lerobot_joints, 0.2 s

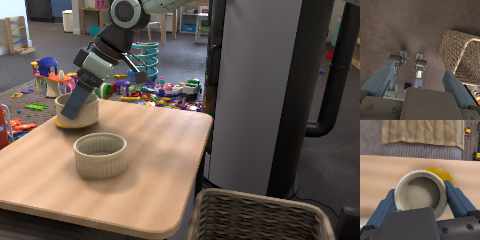R joints 67 47 -17 50 31 32 -16, 100 -860 659, 13 -51 -85, -97 -25 0, 89. L joints -40 33 -3 76 -22 74 43, 359 -57 848, 0 0 -100, 0 -100 0, 94. Torso joints 157. Camera 682 -516 902, -90 -18 -39, -21 98 5
{"right_j1.pos": 66.9, "right_j2.pos": 47.2, "right_j3.pos": -17.1, "right_j4.pos": 50.1, "right_j5.pos": 31.0, "right_j6.pos": 31.6, "right_j7.pos": -15.9, "right_grip.pos": 95, "left_j1.pos": -40.4, "left_j2.pos": 33.5, "left_j3.pos": -3.0, "left_j4.pos": 76.4, "left_j5.pos": -22.0, "left_j6.pos": 74.4, "left_j7.pos": 42.6, "left_grip.pos": 100, "t1.pos": 156.8}

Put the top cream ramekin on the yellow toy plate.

{"right_j1.pos": 66.7, "right_j2.pos": 47.2, "right_j3.pos": -17.4, "right_j4.pos": 50.1, "right_j5.pos": 30.9, "right_j6.pos": 31.6, "right_j7.pos": -15.5, "right_grip.pos": 84, "left_j1.pos": -40.4, "left_j2.pos": 33.5, "left_j3.pos": -3.0, "left_j4.pos": 76.4, "left_j5.pos": -22.0, "left_j6.pos": 74.3, "left_j7.pos": 42.6, "left_grip.pos": 100, "t1.pos": 156.8}
